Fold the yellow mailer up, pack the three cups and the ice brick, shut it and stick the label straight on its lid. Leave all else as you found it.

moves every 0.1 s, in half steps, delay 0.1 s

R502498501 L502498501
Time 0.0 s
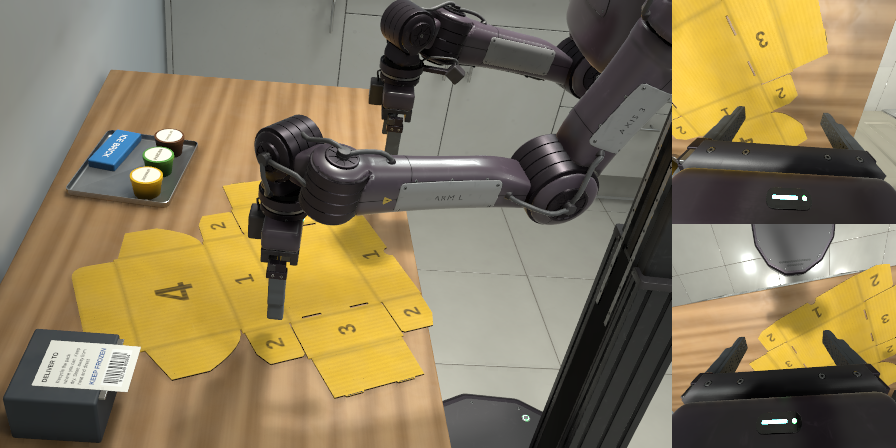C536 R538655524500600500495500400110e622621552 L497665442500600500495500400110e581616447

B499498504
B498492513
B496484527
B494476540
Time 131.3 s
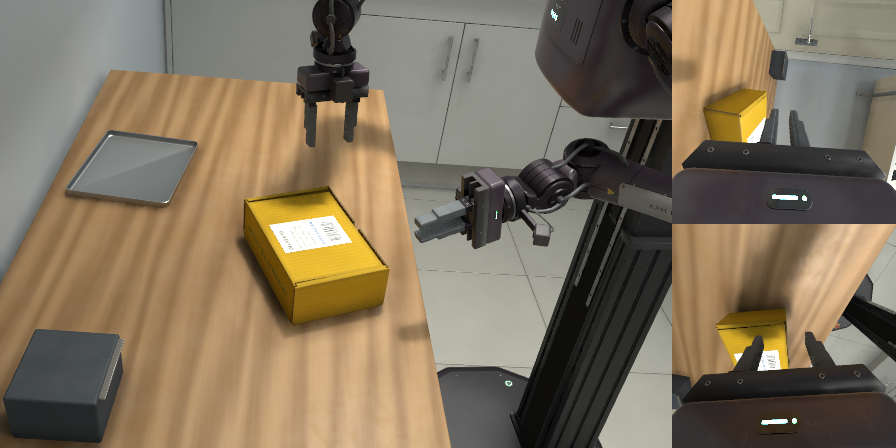C536 R513655526504599490592501540059e536564599 L545655467410519461483402493015e662630444

hold
hold
hold
hold
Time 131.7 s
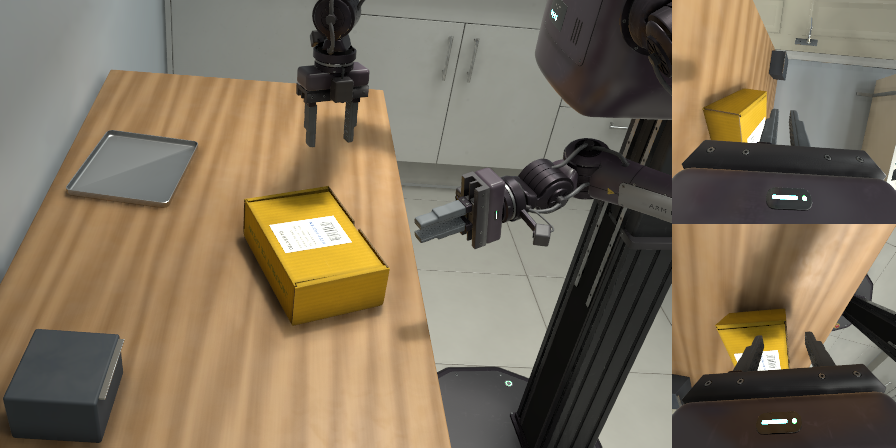C536 R513655526504599490592501540059e536564599 L545655467410519461483402493015e662630444

done
